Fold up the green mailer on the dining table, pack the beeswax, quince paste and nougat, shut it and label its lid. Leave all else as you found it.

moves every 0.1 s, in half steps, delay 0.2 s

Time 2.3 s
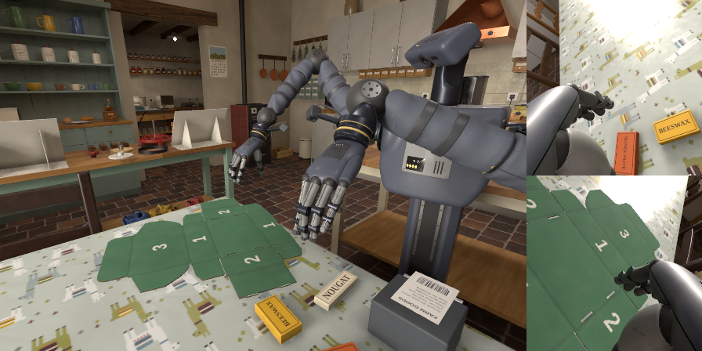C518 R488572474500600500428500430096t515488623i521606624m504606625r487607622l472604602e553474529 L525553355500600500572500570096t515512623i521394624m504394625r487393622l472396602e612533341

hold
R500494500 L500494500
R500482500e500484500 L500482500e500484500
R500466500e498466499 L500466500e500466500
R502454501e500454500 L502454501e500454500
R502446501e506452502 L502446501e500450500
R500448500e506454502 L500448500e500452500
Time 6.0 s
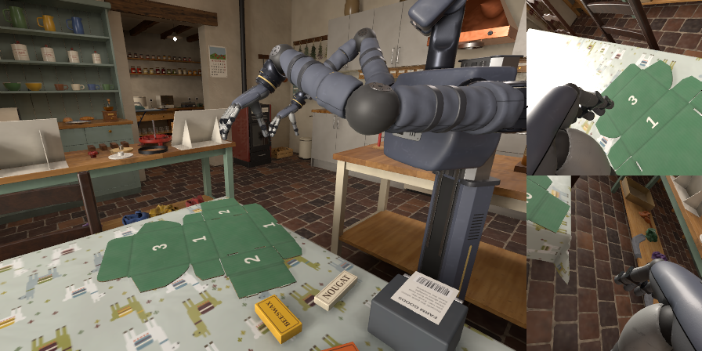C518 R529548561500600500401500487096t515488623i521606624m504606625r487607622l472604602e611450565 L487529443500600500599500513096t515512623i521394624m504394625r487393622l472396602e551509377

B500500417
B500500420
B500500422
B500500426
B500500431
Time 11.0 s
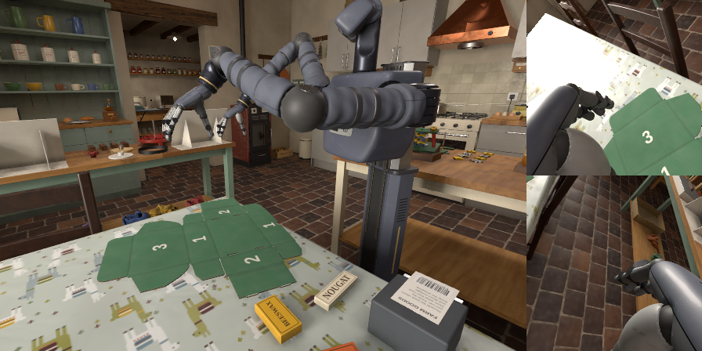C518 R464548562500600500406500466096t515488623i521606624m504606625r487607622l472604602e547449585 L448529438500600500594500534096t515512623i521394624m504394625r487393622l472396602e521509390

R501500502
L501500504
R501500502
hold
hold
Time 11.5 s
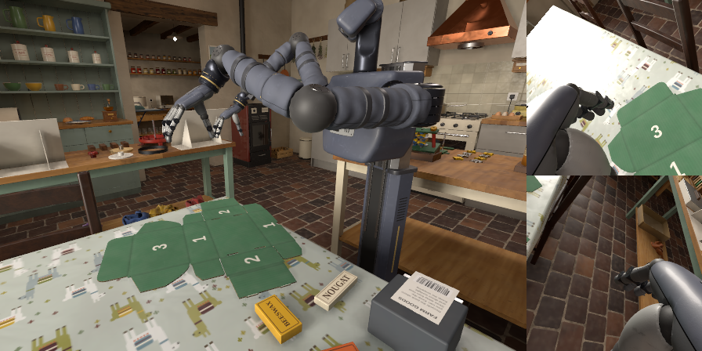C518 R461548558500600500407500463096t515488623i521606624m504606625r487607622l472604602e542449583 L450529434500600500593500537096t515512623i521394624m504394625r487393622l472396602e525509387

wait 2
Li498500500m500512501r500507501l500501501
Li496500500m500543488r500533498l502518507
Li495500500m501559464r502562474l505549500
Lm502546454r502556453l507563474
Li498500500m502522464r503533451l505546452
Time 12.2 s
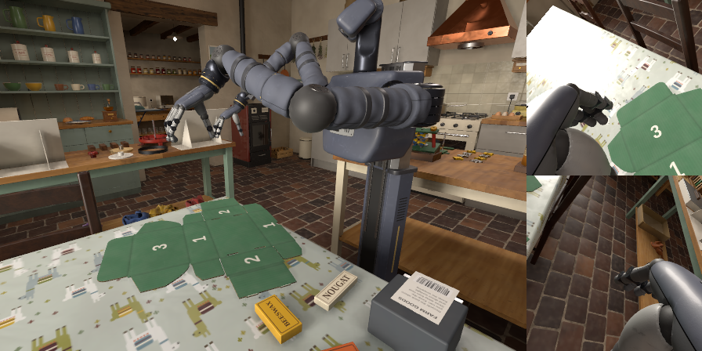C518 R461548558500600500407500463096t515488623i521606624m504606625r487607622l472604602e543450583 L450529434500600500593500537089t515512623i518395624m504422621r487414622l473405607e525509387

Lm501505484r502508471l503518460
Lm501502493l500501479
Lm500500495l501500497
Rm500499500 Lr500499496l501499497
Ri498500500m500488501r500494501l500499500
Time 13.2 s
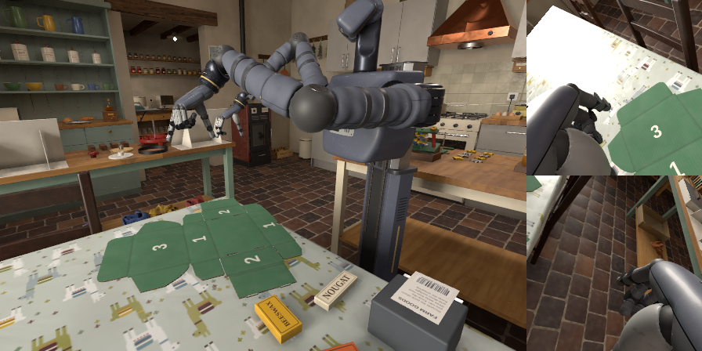C518 R461548558500600500407500463077t515488623i517605624m504555604r487557610l474571608e543450583 L450529434500600500593500537072t515512623i516395624m506456574r490460567l479461560e525509387

Rm500498493l500499479
Rm500500495l501500496
Rr500501496l501501496
R499502498498500501500
R498506493495498503500
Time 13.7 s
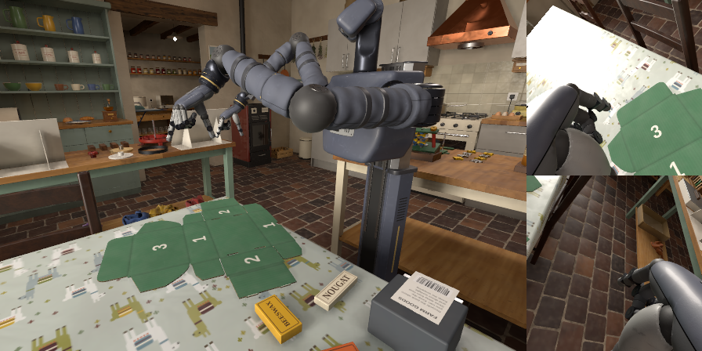C518 R461548558500600500407500463072t515488623i516605624m506543575r490539570l479538562e543450583 L450529434500600500593500537072t515512623i516395624m506456574r490460566l479461560e525509387

R495512488492496506500
R491516481490496508500r500500499
R488520476487496511500
R487522472484496514500
R485526465483496516500
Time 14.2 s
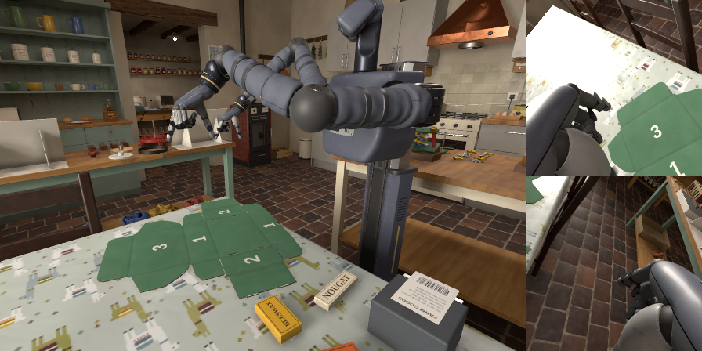C518 R459551555495600493408493461072t515488623i516605624m506544574r490540567l479539559e542454588 L450529434500600500593500537072t515512623i516395624m506456574r490460566l479461560e525509387

R484530460483498516500
R482532454481500518500e479570540
R481534447481500518500e480586544
R482538443483500516500e474596541
R485540440485502517500e470600533
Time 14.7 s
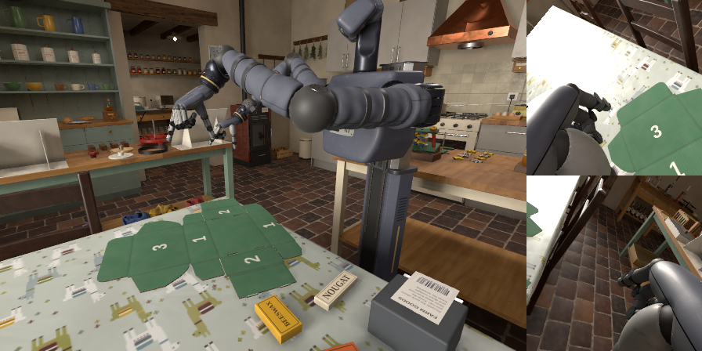C518 R454558543481595477412473462072t515488623i516605624m506544574r490540566l479539559e538469598 L450529434500600500593500537072t515512623i516395624m506456574r490460566l479461560e525509387

R490540431486504515500e467606524
R494542422489504511500e461610514
R500544415494502507500e456612503
R506546410e453612491
R516544405500498500500e450612478
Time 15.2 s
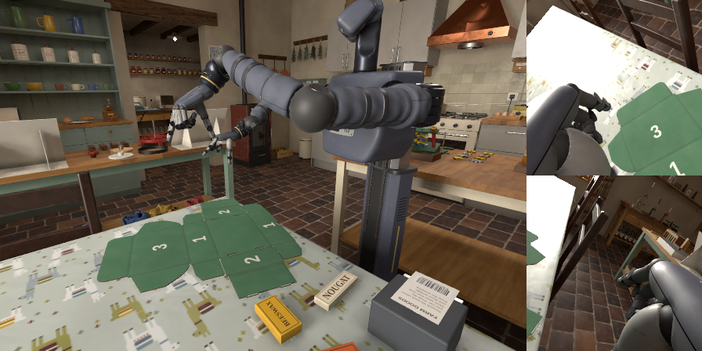C518 R450569525469589466415458468072t515488623i516605624m506544574r490540566l479539559e530496606 L450529434500600500593500537072t515512623i516395624m506456574r490460566l479461560e525509387

R525542399503494497500e451606468
R535536393505490495500e449600457
R546532392510486494500e450594449
R554528392512482493500
R561522396514478493500
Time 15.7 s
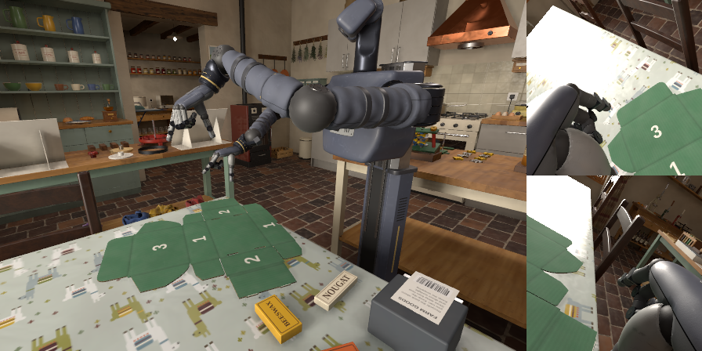C518 R456580498473590467416461463072t515488623i516605624m506544574r490540566l479539559e516525599 L450529434500600500593500537072t515512623i516395624m506456574r490460566l479461560e525509387

R566514404516476494500
R568508411516474494500
R570504419516472496500
R567502429515470498500e472542434
R564498441513472497500e477534440
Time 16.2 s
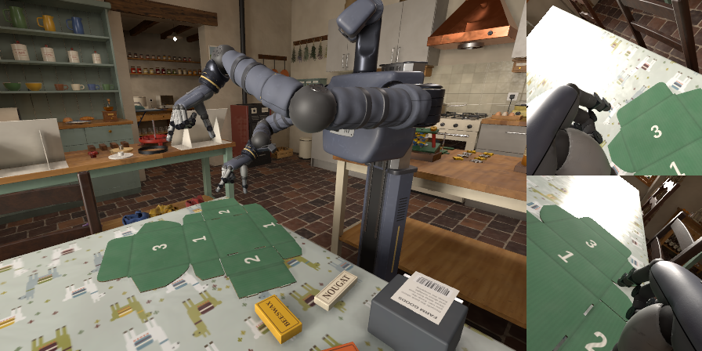C518 R473585472484596475424472441072t515488623i516605624m506544574r490540566l479539559e504544582 L450529434500600500593500537072t515512623i516395624m506456574r490460566l479461560e525509387

R557496451513474499500e479526447
R548496461510478501500e483518454
R539496469508482500500e487514463
R530494479506486502500e491510473
R520498489504490501500
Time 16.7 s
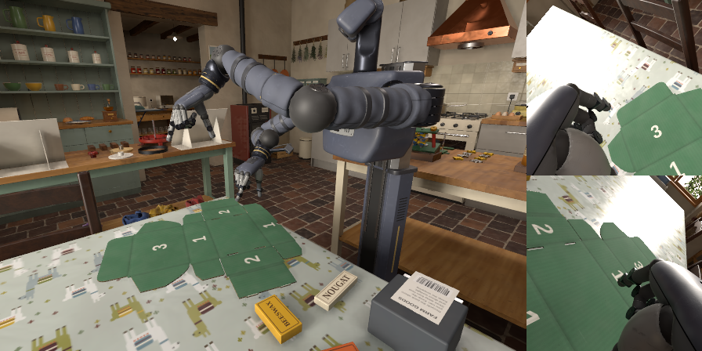C518 R489585459490598484440481422072t515488623i516605624m506544574r490540566l479539559e497553566 L450529434500600500593500537072t515512623i516395624m506456574r490460566l479461560e525509387

hold
R500500500
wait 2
R502500501t500501500i500499500 L502504501500502500500t500499500i500501500
R506504502t500504501i500496501 L511528499500514500500t500495501i500505501
R512508503t500514504i500486504m500500498r500500498l500500498 L520554495500526500500t500484504i500516504m500500497r500500498l500500498
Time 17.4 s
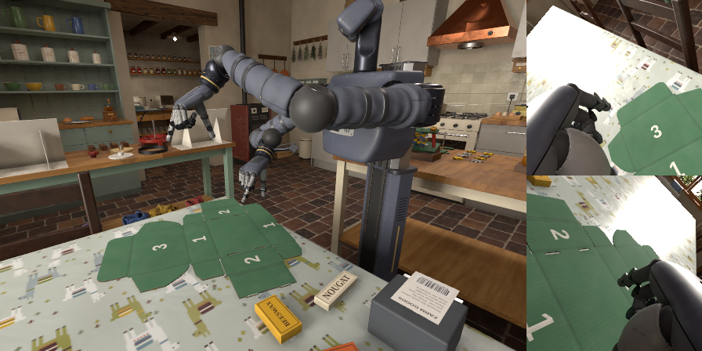C518 R492584456490598485445482418072t515488623i516605624m506544574r490540566l479539559e496554562 L450529434500600500593500537072t515512623i516395624m506456574r490460566l479461560e525509387

R514510504t500504501i499497501m501500500r499500500l500499500 L525568492500532500500t500496501i500504501m500501500r499500500l500499500
R515512504t500503500i499498500m500500501l500500501 L525568492500532500500t500496500i500503500m500500501l500500501
R515512506t500506501i500493501m500500501r499500500l500500501 L526568497500532500500t500494501i500506501m500500501r499500500l500500501
R512510508t500501499i500502499r501500500 L525568499500532500500t500500499i500501499m500500501r501500500
R513510506t500502499i500503498r501500500 L526568497500532500500t500498499i500502499r501500500
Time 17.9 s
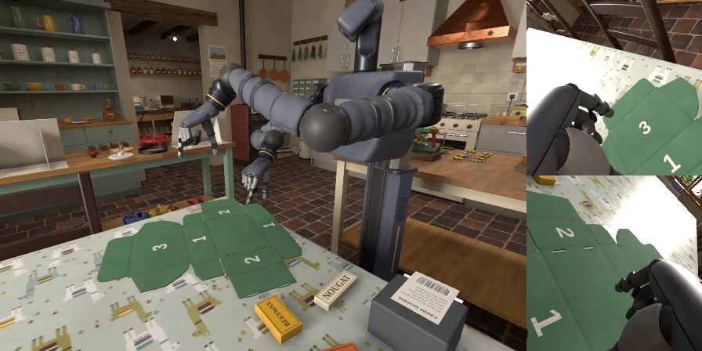C518 R495586457490598486445482418060t515496625i515597626m506544574r490540566l479539559e497555563 L455542432500600499599500516058t515503625i516404626m506457574r490460566l479461559e530519379

R514510504t500500499 L524566494501532498500t500501499i499499499e536536468
R515512504t500502500i500505498 L524566494502534499500t500498499i499503499e538532469
R513512506t500505500i500500498 L524566494502534501500t500496500i500505497
R513510506i500498498 L526568495500532500500t500496499
R513510506t500504500i500502499 L524568494500532500500t500495496i500505492
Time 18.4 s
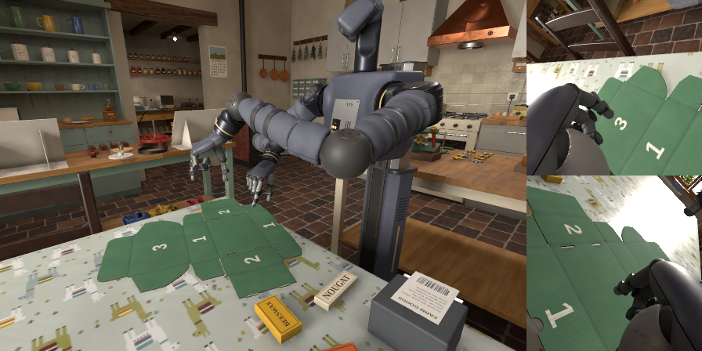C518 R498589459490598485445482418054t515499624i515593627m506544574r490540566l479539559e499557564 L461560431500600500599500486053t515500625i515407626m506457575r490460566l479461560e539530371

R515510506t500520499i500487501m500500498r500500498l500500499 L524568496500532500500t500495493i500504492
R515510506t500503496i500497497m500500501r499500500l500500501 L524568496500532500500t500493490i500504492
R513512506t500502492i500493491m500500501l500500501 L524566494500532500500t500497494i500504493
R513512506i500497486m500500501r500500501 L524566494502532501500t500495491i500505493
R513510506t500499494i500499492 L524568494502532501500t500495492i500505494
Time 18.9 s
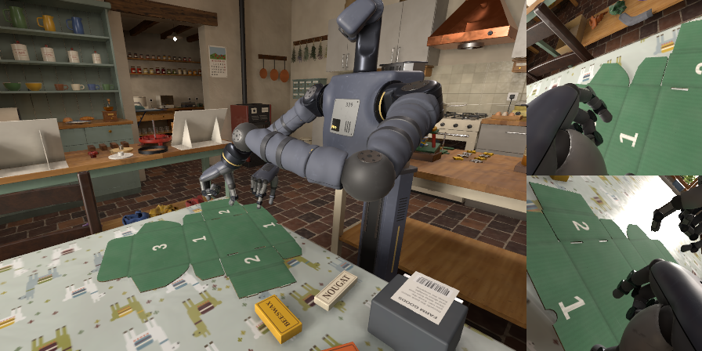C518 R502592460490598485445482418035t515514624i515584627m506544573r490540565l479539559e502559566 L468578430500600499590500457040t516492618i515416615m506457575r490460566l479461560e548539366

R513510506t500504491i500497492 L524566496500532500500t500495493i501504497
R511508505t500509497i500494500m500500499r500500499l500500499 L519552497500526500500t501496496i501503498
R508506502t499502496i500498496m501500500r499500500 L513534497500516500500t500498500i500501500e507504498
Rt500507498i501494499m500500499r500500499 L507516498500508500500t501490498i501508497m500500498r500500498l500500498
Rt501513495i502487496m500500497r500500497l501500497 L502506499t500497499i500503499m500500499r499500500l501500500
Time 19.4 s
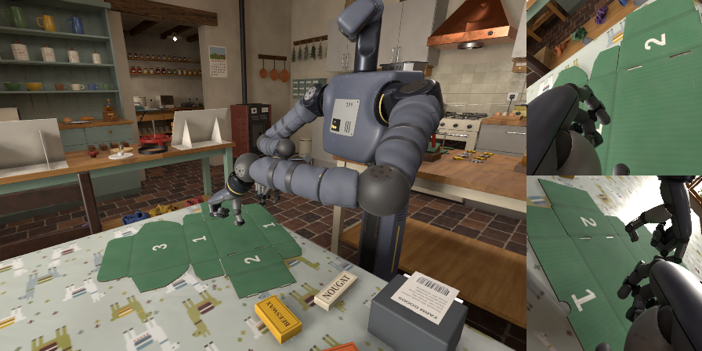C518 R505595462490598485445482418033t516513612i515580612m506544574r490540566l478539560e504561567 L474595429500600500575500433029t516484607i516423608m506457575r490460566l479461560e554545364

Rt500501500i500499500m499500500r500501500l501500500 Lt500492498i501508498m500500498r500500498l500500498
Rt500494499i499506499m500500501r500500501 Lt500503500i499496501m500500501r500500501l500500501
Rl500500502 Ll500500501
hold
R500502500i500502500 L500502500i500498501
